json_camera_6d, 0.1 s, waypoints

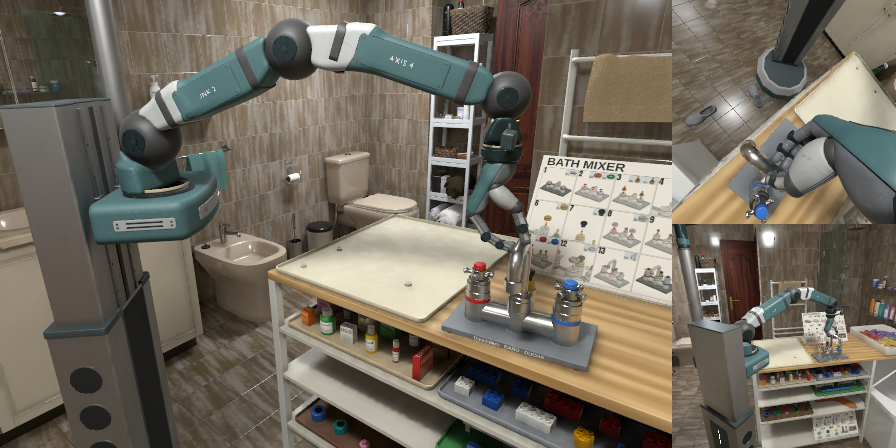R 297 30 753, 53 84 -8, -63 46 63, 12, tips 17 29 124, 24 55 124, 6 56 124. Base. Camera 1359, -4 -95 -31
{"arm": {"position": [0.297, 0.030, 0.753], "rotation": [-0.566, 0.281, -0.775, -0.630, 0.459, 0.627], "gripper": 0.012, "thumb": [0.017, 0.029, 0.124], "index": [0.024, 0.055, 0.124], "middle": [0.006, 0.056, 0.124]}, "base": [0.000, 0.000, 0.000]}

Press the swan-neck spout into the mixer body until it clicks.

{"arm": {"position": [0.300, 0.041, 0.759], "rotation": [-0.569, 0.277, -0.775, -0.636, 0.449, 0.627], "gripper": 0.000, "thumb": [0.019, 0.037, 0.123], "index": [0.023, 0.056, 0.125], "middle": [0.007, 0.054, 0.123]}, "base": [0.000, 0.000, 0.000]}
